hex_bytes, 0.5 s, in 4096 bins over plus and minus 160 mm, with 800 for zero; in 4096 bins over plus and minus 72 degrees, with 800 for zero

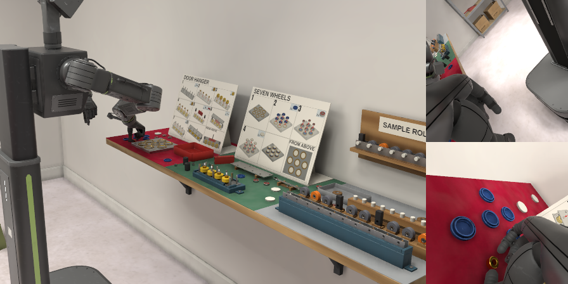R -355 638 2316, 0 100 0, 48 0 88, 14, tips 14 21 90, 14 59 91, 6 36 62, -8 34 55, -18 33 50. L -587 562 2385, 0 100 0, -47 0 88, 18, tips 13 -18 104, 13 -61 106, 6 -37 62, -8 -34 55, -18 -33 50. Base. Camera 640, 0 27 96, 100 -1 0

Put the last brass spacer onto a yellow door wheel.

7FF80A81C800800800EC080E82D80A8177A080B800800800800800800800800800800800800800800800C77800800800800800800800800800800800800800800800800800800
